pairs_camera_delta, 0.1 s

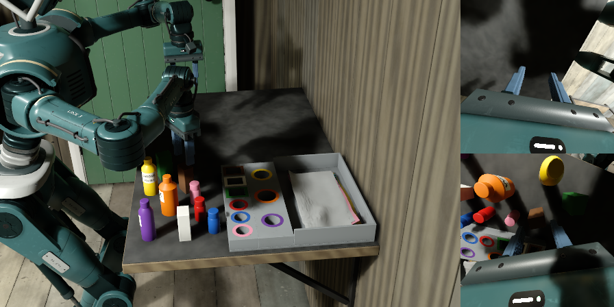R -119 4 1364, 3 87 50, -55 -41 73, 52. L -133 -210 1581, 3 87 50, -99 10 -11, 49. Base. Camera 1608, -3 -87 -50

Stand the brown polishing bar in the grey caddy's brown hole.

R: position x=+2 y=+18 z=+11 rotation rx=+0.0 ry=+0.2 rz=+0.1 | L: position x=+0 y=+0 z=+0
